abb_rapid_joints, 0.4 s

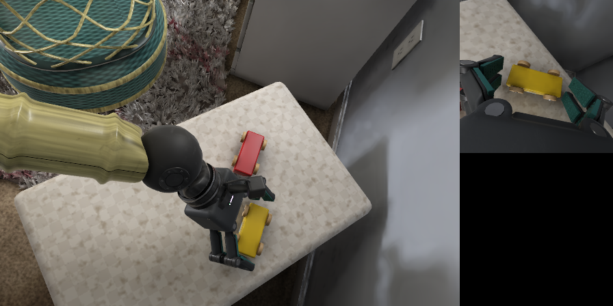R joints 78 23 73 86 50 31 43, 870 111 477, 49 48 -73, 70 -71 0, 112. Torso joints 380. Camera 919 -65 1054, -30 32 -90, 44 88 17
MoveAbsJ [78.3,23.0,73.4,86.2,50.0,31.3,42.8], vmax, fine, tool0;
g_MoveTo 111.9;
Set_torso [380.3];

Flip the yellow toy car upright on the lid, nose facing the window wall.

MoveAbsJ [78.4,23.0,73.4,86.3,50.1,31.3,42.7], vmax, fine, tool0;
g_MoveTo 77.9;
